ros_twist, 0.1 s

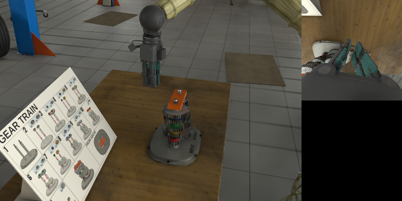R 767 -115 174, 1 1 -100, -36 -93 -1, 15. Base. Camera 656 968 688, 9 -87 -48, -99 -11 1

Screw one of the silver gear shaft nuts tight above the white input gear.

twist: {linear: {x: -0.115, y: 0.163, z: 0.130}, angular: {x: 0.00, y: -0.01, z: 1.19}}
gripper: {position: 0.007}
cmd_vel: {linear: {x: 0.000, y: 0.000}, angular: {z: 0.00}}
